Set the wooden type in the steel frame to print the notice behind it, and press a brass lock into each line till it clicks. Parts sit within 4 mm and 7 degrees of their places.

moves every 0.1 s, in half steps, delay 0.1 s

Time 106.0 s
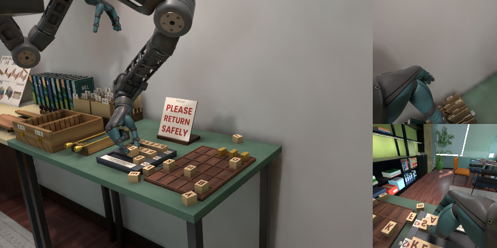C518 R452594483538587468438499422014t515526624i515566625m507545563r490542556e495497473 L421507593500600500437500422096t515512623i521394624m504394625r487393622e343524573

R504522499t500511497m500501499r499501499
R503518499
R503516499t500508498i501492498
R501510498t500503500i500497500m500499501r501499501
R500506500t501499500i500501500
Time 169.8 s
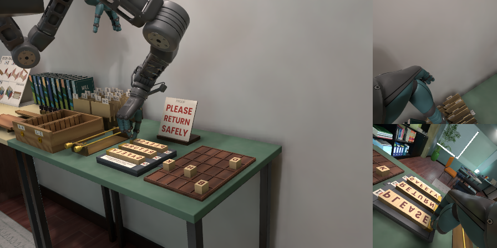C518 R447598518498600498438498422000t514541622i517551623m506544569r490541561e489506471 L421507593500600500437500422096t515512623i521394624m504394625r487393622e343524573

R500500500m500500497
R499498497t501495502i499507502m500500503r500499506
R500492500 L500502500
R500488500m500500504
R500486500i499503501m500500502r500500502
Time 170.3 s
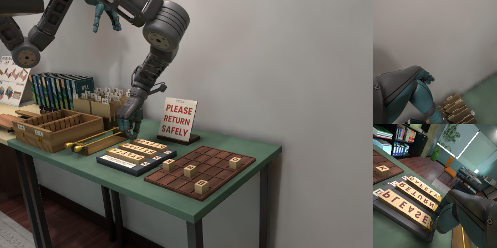C518 R447597519498600499438498422000t515538624i517555625m506544569r490540564e489506471 L421507593500600500437500422096t515512623i521394624m504394625r487393622e343524573

R500488500m500500502
Rm500500502
Rm500500502
Rm500500502
hold
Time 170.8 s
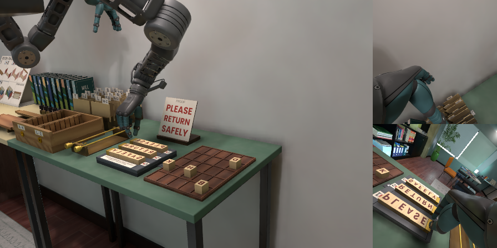C518 R447595519498600499438498422000t515536624i516558626m507544573r490540566e490505471 L421507593500600500437500422096t515512623i521394624m504394625r487393622e343524573

R500498500t500488500i499512500
R501492498t500478500i499521500
R502480494
R504466489
R509452480
R512440470
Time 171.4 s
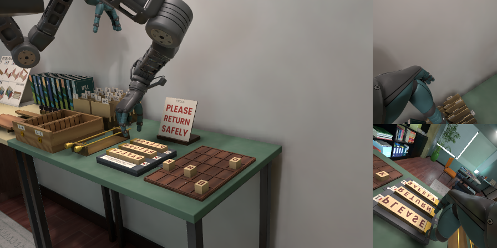C518 R448591518498600499438498422031t515515624i515579626m507544574r490540566e492503469 L421507593500600500437500422096t515512623i521394624m504394625r487393622e343524573

R515432461
R515430452
R516436450
R514446456
R513460466
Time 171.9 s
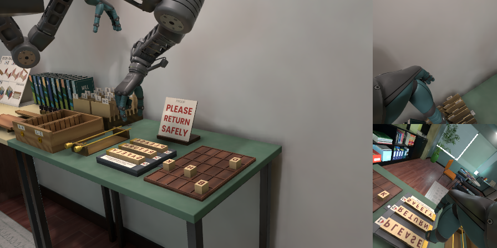C518 R451574507498600499438498422033t515514624i515579626m507544574r490540566e499493456 L421507593500600500437500422096t515512623i521394624m504394625r487393622e343524573

R509474478
R504486487
hold
hold
hold
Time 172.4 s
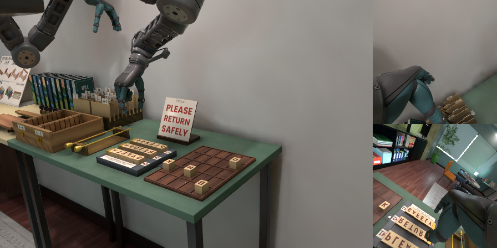C518 R453567502498600499438498422033t515514624i515579626m507544574r490540566e501489449 L421507593500600500437500422096t515512623i521394624m504394625r487393622e343524573

hold
hold
hold
hold
hold
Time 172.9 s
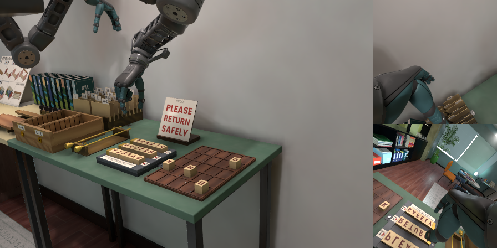C518 R453567502498600499438498422033t515514624i515579626m507544574r490540566e501489450 L421507593500600500437500422096t515512623i521394624m504394625r487393622e343524573

hold
hold
hold
hold
hold
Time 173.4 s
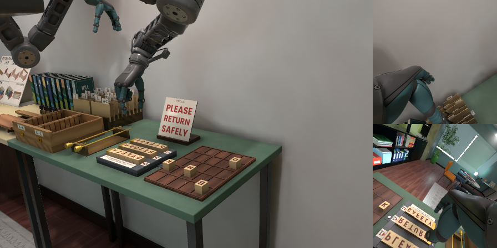C518 R453567502498600499438498422033t515514624i515579626m507544574r490540566e501489450 L421507593500600500437500422096t515512623i521394624m504394625r487393622e343524573

done
